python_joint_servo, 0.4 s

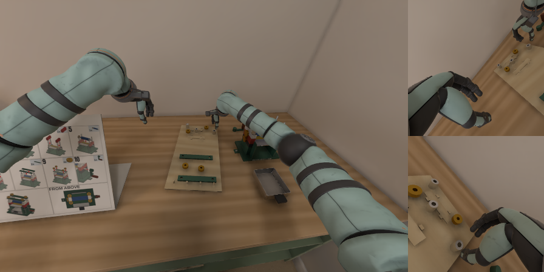R joints 81 41 -50 54 74 -77 57, 736 -243 69, 0 0 -100, 99 -11 0, 32, tips 13 17 104, 20 62 105, 5 62 105. L joints 91 40 -46 84 92 -102 73, 622 57 215, 2 -4 -100, -96 28 -3, 30, tips 12 -18 105, 20 -61 105, 5 -61 105. Torso joints 204. Base. Camera 176 -23 476, 75 -22 -63, -24 -97 4
right.servo_j([1.412, 0.721, -0.876, 0.938, 1.286, -1.344, 0.986])
right.gripper.move(0.032)
right.move_thumb(0.013, 0.017, 0.104)
right.move_index(0.020, 0.062, 0.105)
right.move_middle(0.005, 0.062, 0.105)
left.servo_j([1.592, 0.699, -0.804, 1.474, 1.599, -1.779, 1.279])
left.gripper.move(0.030)
left.move_thumb(0.012, -0.018, 0.105)
left.move_index(0.020, -0.061, 0.105)
left.move_middle(0.005, -0.061, 0.105)
torso.move(0.204)
base.move(0.000, 0.000, 0.000)

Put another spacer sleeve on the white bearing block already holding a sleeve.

right.servo_j([1.379, 0.692, -0.886, 0.905, 1.243, -1.279, 0.967])
right.gripper.move(0.033)
right.move_middle(0.006, 0.062, 0.105)
left.move_thumb(0.012, -0.019, 0.105)
left.move_middle(0.005, -0.060, 0.105)
